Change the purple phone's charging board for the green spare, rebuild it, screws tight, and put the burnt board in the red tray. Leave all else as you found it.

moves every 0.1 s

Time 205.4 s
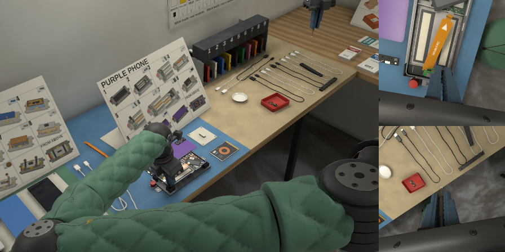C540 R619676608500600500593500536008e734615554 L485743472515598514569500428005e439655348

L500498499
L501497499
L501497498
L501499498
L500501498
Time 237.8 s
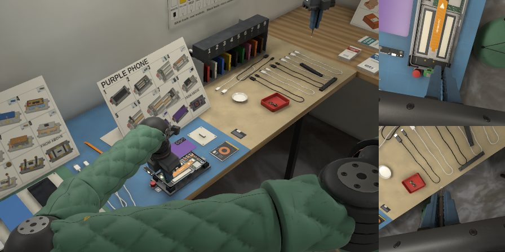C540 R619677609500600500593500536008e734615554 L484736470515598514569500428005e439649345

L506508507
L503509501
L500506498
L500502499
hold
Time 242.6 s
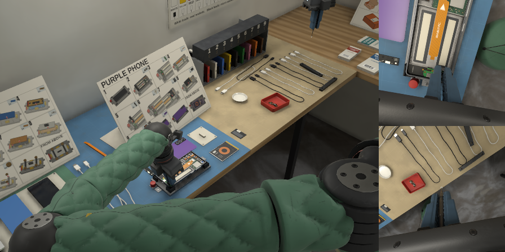C540 R619676608500600500593500536008e734615554 L485742472515598514569500428005e439652349

L501498499
hold
L501500499
L501501499
L501502499
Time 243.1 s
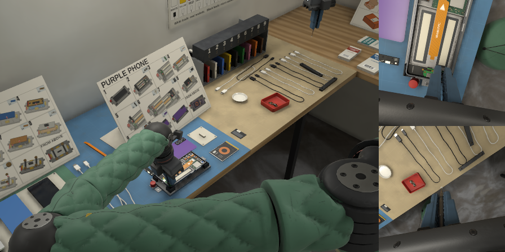C540 R619676608500600500593500536008e734615554 L486742472515598514569500428005e439652349

hold
hold
L501501500
L502501500
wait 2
L502500499
hold
L501500499
hold
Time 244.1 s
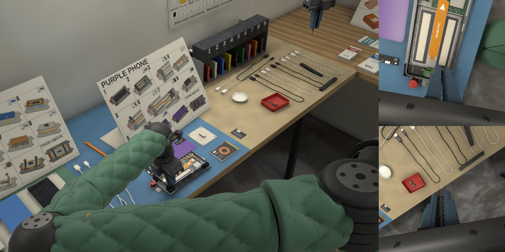C540 R619676608500600500593500536008e734615554 L486742472515598514569500428005e439652349

L500500500
L501500501
hold
L502500501
hold
L503501500
hold
L503501499
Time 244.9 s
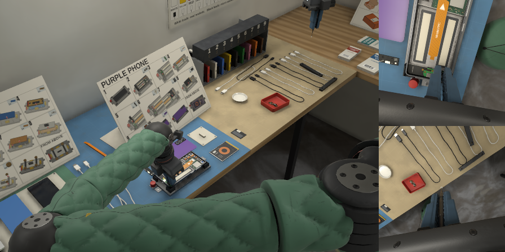C540 R619676608500600500593500536008e734615554 L486742472514598514569500428005e439652350

L502501499
L502501500
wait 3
L502500500
L501498500
L501497499
L500497499
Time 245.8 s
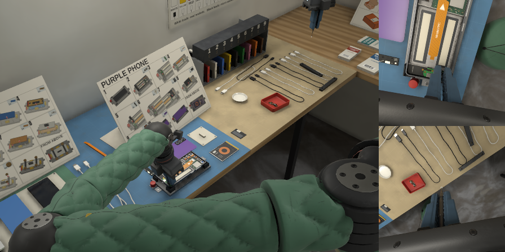C540 R619676608500600500593500536008e734615554 L486742472515598514569500428005e439652349

L500498499
L500500498
L500502498
L500503498
hold
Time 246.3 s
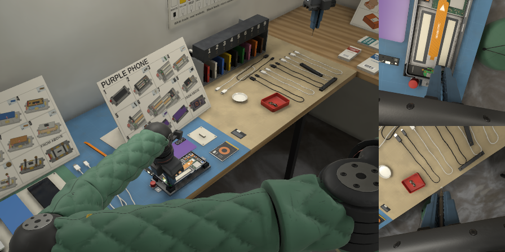C540 R619676608500600500593500536008e734615554 L486742472515598515569500428005e439652349

hold
L500502498
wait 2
L500501497
hold
L499501497
hold
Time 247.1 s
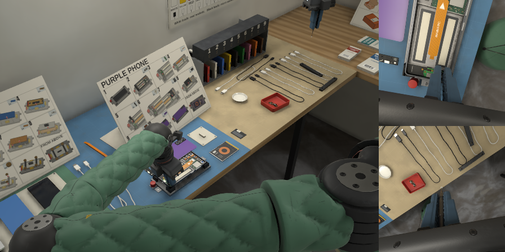C540 R619676608500600500593500536008e734615554 L486743472515598515569500428005e439652348

L499499498
L498499499
hold
L499499499
L500499499
hold
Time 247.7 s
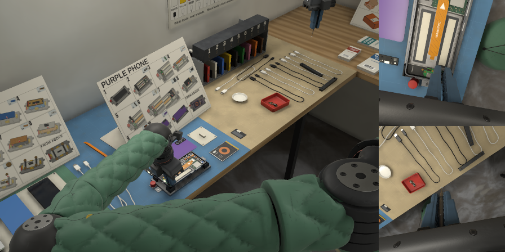C540 R619676608500600500593500536008e734615554 L485743472515598514569500428005e439652349

L501499498
hold
L501499497
L500499497
L500500498
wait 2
